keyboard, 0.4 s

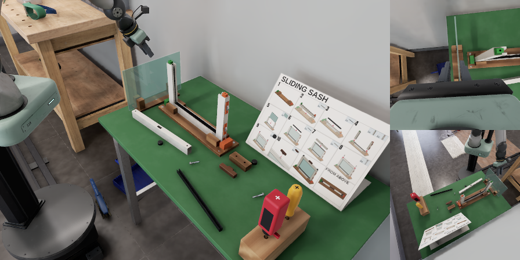R -187 511 1111, 39 86 32, 64 0 -77, 22. Base. Camera 742, 0 63 77, 100 0 0

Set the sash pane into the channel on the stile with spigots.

> a3 f2 w4
